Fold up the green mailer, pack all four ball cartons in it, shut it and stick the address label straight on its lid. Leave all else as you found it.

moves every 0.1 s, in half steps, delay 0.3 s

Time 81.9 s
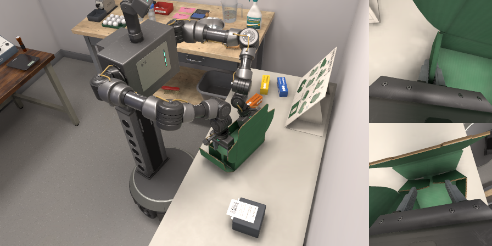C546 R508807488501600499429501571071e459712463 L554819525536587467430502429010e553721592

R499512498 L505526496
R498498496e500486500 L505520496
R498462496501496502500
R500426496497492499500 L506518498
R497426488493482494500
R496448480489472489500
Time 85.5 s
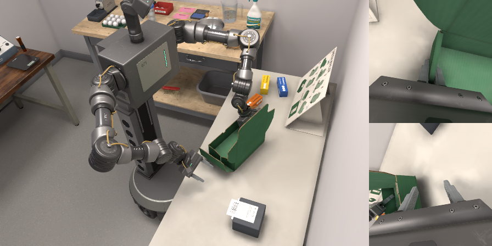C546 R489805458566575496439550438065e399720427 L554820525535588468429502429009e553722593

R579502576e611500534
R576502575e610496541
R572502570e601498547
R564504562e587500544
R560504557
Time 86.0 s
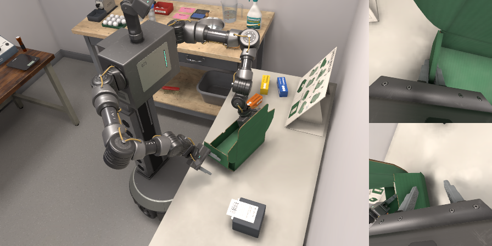C546 R500805469566575496439550439065e415721431 L554820525535588468429502429009e553722593

R547506546494500507495
R527516524483500518500
R511518506474500526500
R501522497471500529500
R497524493471500529500
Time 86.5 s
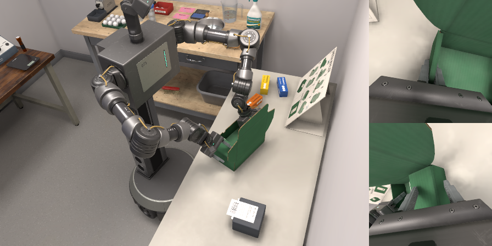C546 R515805485565576495438549438065e437720443 L554820525535588468429502429009e553722593

R495528489471500529500
R494526485471500529500
R492524486474502526494
R492522486482502518500e534502546
R489526485489500511494e515508522
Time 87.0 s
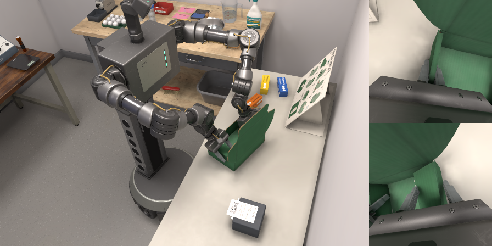C546 R515810485547585477431519430060e455716458 L554820525535588468429502429009e553722593

R489526485e504508505
R492520486496500506494e504510505
R496518491496500506500
R500516494497500503494
R498516494
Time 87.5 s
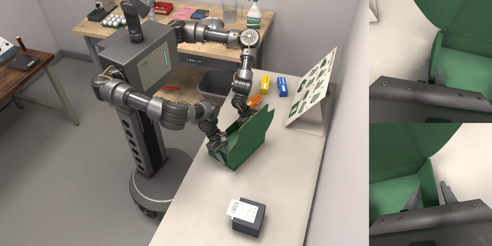C546 R513815483536586465430500429049e462717467 L554820525535588468429502429009e553722592

R497516493499500503494
R497514493
R497510493499500503494
hold
R499510492499502503494
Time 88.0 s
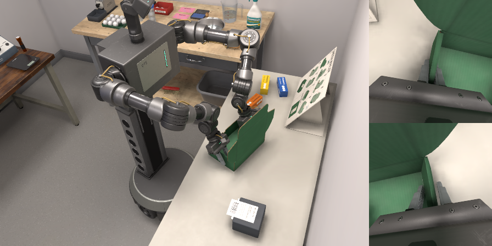C546 R512817482534586463430498429032e462719468 L554820524535588468429502430009e553722592

hold
R499508492498500501494 L506518500
hold
R499506492498500501494
hold
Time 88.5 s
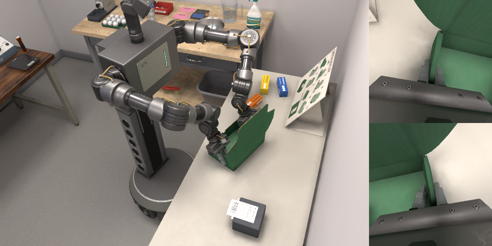C546 R512818482533587463429497429022e463719469 L554820524535588467429502430009e553722592

R501506493498500501494
hold
hold
hold
R502506495496500502495
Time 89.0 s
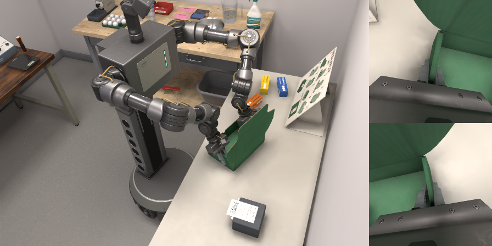C546 R512818482534587464429498429015e462719468 L554820524535588467429502430009e553722593

hold
hold
hold
R503506497496500502497
R503506497496500502497
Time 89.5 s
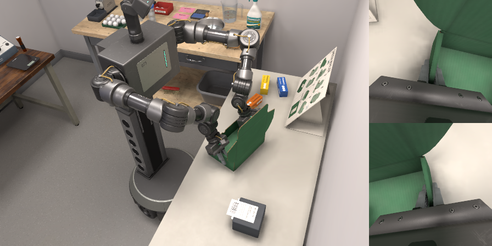C546 R512818482534587464429498429012e462719468 L554820524535588467429502430009e553722593

R503506497496500502497
R505506496496500502497
R506506498496500502497
hold
hold
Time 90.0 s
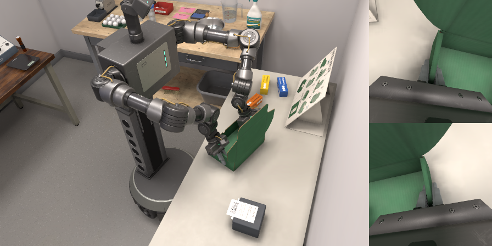C546 R512818482534587464429498429010e462719467 L554820524535588467429502430009e553722593

R506514498
R506524498
R506530498
R506536498
R504542498
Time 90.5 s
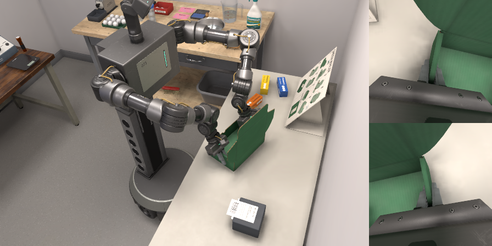C546 R512818482534587464429498429009e462719467 L554820524535588467429502430009e553722593

R504544498
hold
hold
hold
hold
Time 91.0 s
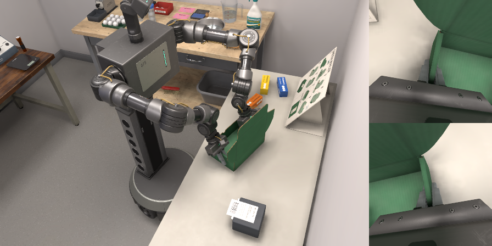C546 R512819482535587464429499429009e461720467 L554820524535588467429502430009e553722592

R506544498
R506546498
R506544498496498502506
hold
hold
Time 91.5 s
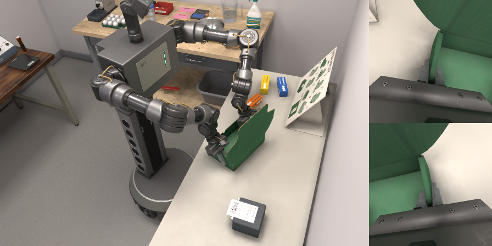C546 R511819482534587464429499430010e461721467 L554820524535588467429502430009e553722592

hold
hold
hold
hold
R507514495 L506504498
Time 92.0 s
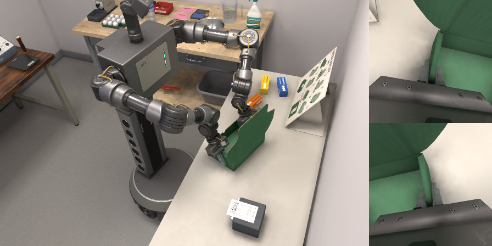C546 R511820482532588466429498429009e461721467 L554820524535588468429502430009e553722592

R507494495490498497515 L506494500497498493515
R507488495 L506490498
R503490497492500497500 L504492498
L498498496498500496500
hold
hold
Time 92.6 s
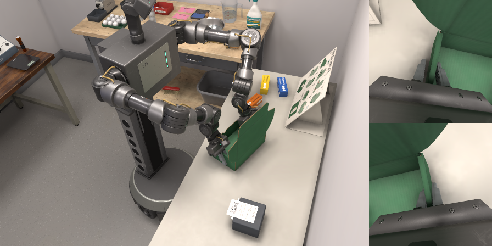C546 R513819482533588465430497429016e462720467 L555819525536587467430503429024e553721593

R502496499 L500494500
R500460500501500497500 L500456500498500501500
R499420503503500497500e491434489 L499416503496500502500
R489402511504496498500 L497402519497506503500
R478414526505492502500 L494418537499514503539
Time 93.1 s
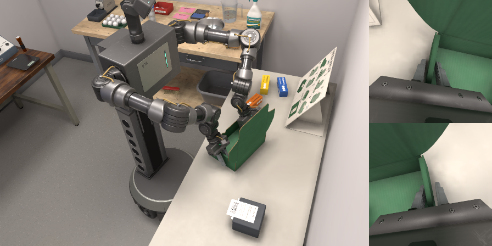C546 R512818481533587463430497429024e462719468 L555818524537587467429503429024e553721592

R458446550506484510500 L494452565501524502500
R443474571507476517526 L494482585503534501500
R430490583508470520500 L494498600503540503500e513498637
R427492586508470520500 L492500603503540501500e504502641
R425492585508470520500e513466531 L489498600503540501500e494506639
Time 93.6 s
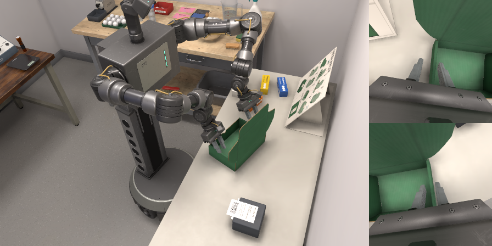C546 R506798488534589470436498423024e459703465 L554799533531587462421501438044e556708605

R424492583508470520500e517454543 L487498600503540501500e481510638
R424492583508470520500e517464543 L489498600503540501500e472510632
R425492585508470520500 L490500601503540501500
R425492585508470520500 L490500601503540501500
R424492583509470522500 L489500600503540501500e450524620
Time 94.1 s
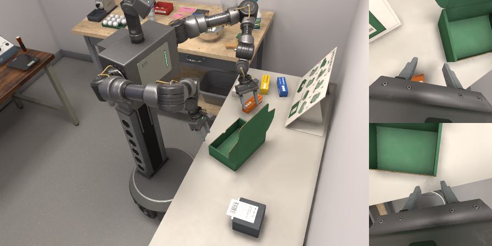C546 R488796509525595483459495409050e461696471 L551798559516588455405502469063e556708640

R422490584509470522500 L488498602503540501500
R422490584508470520500 L489500604504540500500
R424490583508470520500 L491498603504540500500
R429492579508472520500e524512553 L491498603504540500500
R453494549505482513500e515512537 L490498601504538500500
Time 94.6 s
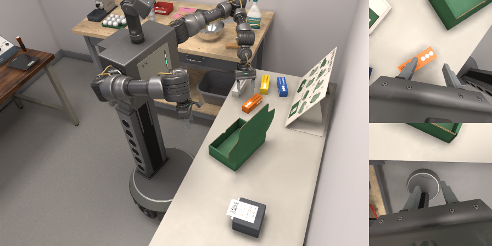C546 R469793530511599495484497401050e466692481 L549798585500589454400502504063e545713671

R480498519 L491498599504538500500
R496502502 L492500586503534501500
L494498570503528501500
L496500549504520500500
L498500533504512500500
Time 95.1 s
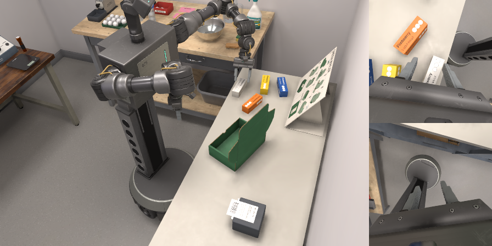C546 R457791543500600500501500400050e471693492 L546797611485590459407501537063e531717690

L501500517503506501500
L500500506
hold
hold
hold
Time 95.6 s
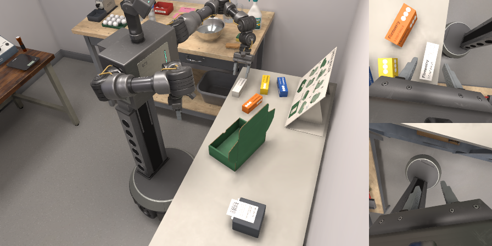C546 R457792543500600500500500400050e471694491 L546797620479590463413500549063e526719695

hold
R496498502 L498498501
hold
L498498501
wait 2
L498530496
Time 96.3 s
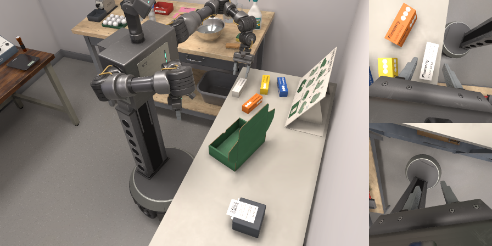C546 R457791543500600500500500400050e471693492 L546796620479591463413500549063e526719695

L495558493
L496572495
L499566498
L500554500
L498544501
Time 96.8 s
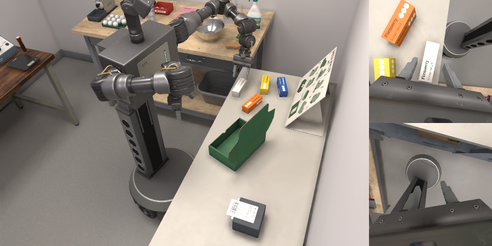C546 R457791544500600500500500400050e471694492 L545802620479591463413500549063e527719694

R498498501 L498534501
L500526500
L500516500
L500508500
hold
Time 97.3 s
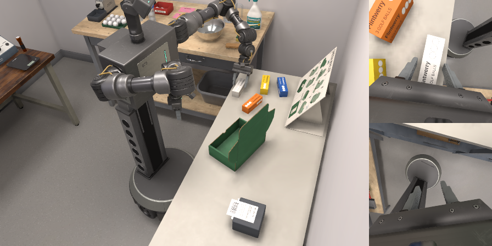C546 R457791544500600500500500400050e471693492 L545815620479591463413500549063e531720690

hold
L500500500500500500472
hold
hold
hold
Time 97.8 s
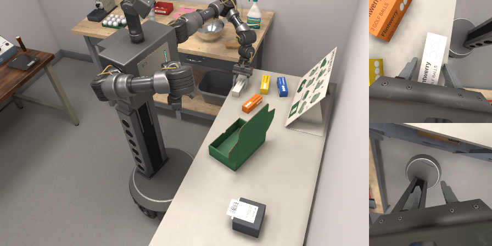C546 R457791544500600500500500400050e471693492 L545818620479591463413500549063e532720689

hold
hold
hold
L500500500500500500490
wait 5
L500454500
L499408498
L499386487499496498500
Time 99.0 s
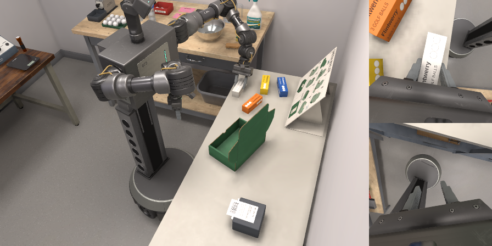C546 R457791544500600500500500400050e471693492 L545818620479591463413500549043e532720689

L498398473500492500500
L497432441501480502500
L498464412501468502500
L500484394500462500500
L500488390500460500500
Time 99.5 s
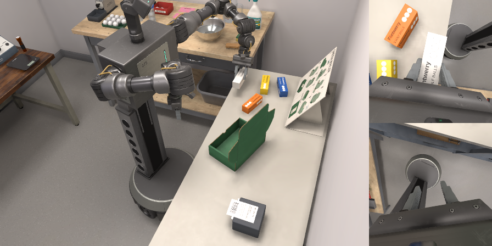C546 R457791544500600500500500400050e471693492 L545797616482591462410500545043e527718694

L498490390498460501500
L496490391497458499500
L497494393499460498500
L498496390499460498500
L496500391498460501500
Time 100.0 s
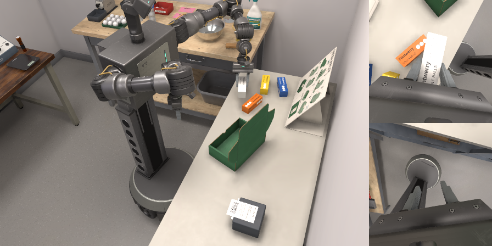C546 R457791544500600500500500400050e471693492 L545793590494591459401499512043e540714680

L495500392498458501500
L493498393500458500500
L492498395499460498500e528478348
L490498396499460498500
L490498396500460500500
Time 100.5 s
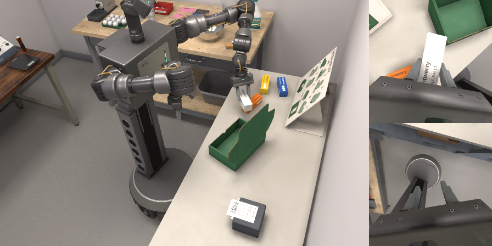C546 R457791544500600500500500400050e471693492 L544793563509591459403499476043e554712651

L491498393500460500500
L494500396500460500500
L494502412499464498500
L496502432499472498500
L496502454500480500500
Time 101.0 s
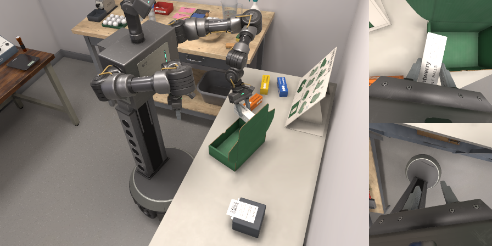C546 R457791544500600500500500400050e471693492 L542793536523591465417500444043e557707612

L499500470500488500500
L498500486500494500500
hold
hold
hold
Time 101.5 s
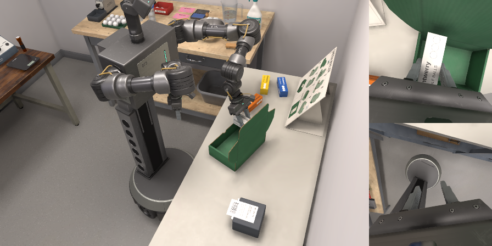C546 R457791544500600500500500400050e471693492 L541794522530591470429500429043e551707589

hold
L507526495
L513556490500502500500e501536497
L515570489
L511564491
L503552497
L500540500
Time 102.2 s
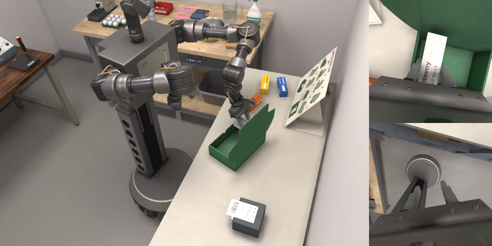C546 R457791544500600500500500400050e471693492 L542799521529591471429500429043e551711588

R498500501 L498530501
L500526500
L500522500
L500518500
L500514500
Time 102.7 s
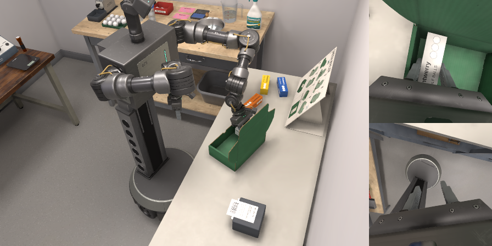C546 R457791544500600500500500400050e471693492 L543812519530591470429500430043e551720587

L500510500499500498510
L498506501499500498506
L498502501500500500500
hold
hold
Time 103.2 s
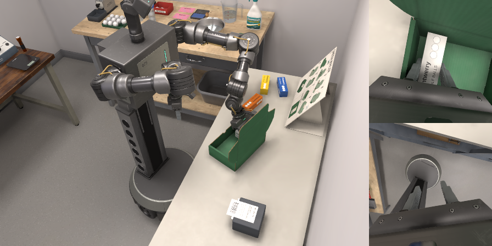C546 R457791544500600500500500400050e471693492 L544817519530591470429500430043e550724587

hold
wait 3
L498498501
hold
hold
L500500500
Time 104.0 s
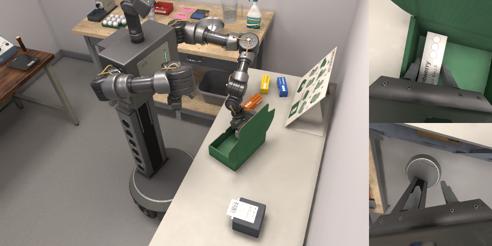C546 R457791544500600500500500400050e471693492 L543817519530591470429500430049e550724587

hold
L500494500
L497456503
L494416507
L497404514500506500500e509428522
L500420526500516500515e513436538
L507452538500526500500
